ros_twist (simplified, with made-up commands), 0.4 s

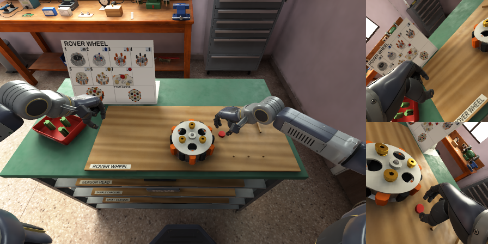R 522 -170 59, 0 0 -100, 79 61 0, 38, tips 15 20 124, 24 73 125, 6 73 125, -10 40 66, -21 39 60. L 474 297 173, 0 0 -100, -96 26 0, 17, tips 15 -25 124, 15 -69 126, 6 -43 74, -10 -40 66, -21 -39 59. Base. Head 0 52. Camera 108 1 638, 61 0 -79, 0 -100 0

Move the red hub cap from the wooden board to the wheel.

right_twist: {linear: {x: 0.002, y: -0.003, z: -0.053}, angular: {x: 0.00, y: 0.00, z: 0.00}}
right_gripper: {position: 0.036}
right_thumb: {thumb_x: 0.000, thumb_y: 0.001, thumb_z: 0.000}
right_index: {index_x: -0.002, index_y: 0.001, index_z: 0.000}
right_middle: {middle_x: 0.000, middle_y: 0.000, middle_z: 0.000}
right_ring: {ring_x: 0.000, ring_y: 0.000, ring_z: 0.000}
right_little: {little_x: -0.001, little_y: 0.000, little_z: -0.003}
left_twist: {linear: {x: 0.000, y: 0.000, z: 0.000}, angular: {x: 0.00, y: 0.00, z: 0.00}}
left_gripper: {position: 0.017}
left_thumb: {thumb_x: 0.000, thumb_y: 0.000, thumb_z: 0.000}
left_index: {index_x: 0.000, index_y: 0.000, index_z: 0.000}
left_middle: {middle_x: 0.000, middle_y: 0.000, middle_z: 0.000}
left_ring: {ring_x: 0.000, ring_y: 0.000, ring_z: 0.000}
left_little: {little_x: 0.000, little_y: 0.000, little_z: 0.000}
cmd_vel: {linear: {x: 0.000, y: 0.000}, angular: {z: 0.000}}
head: {pan: 0.00, tilt: 0.00}
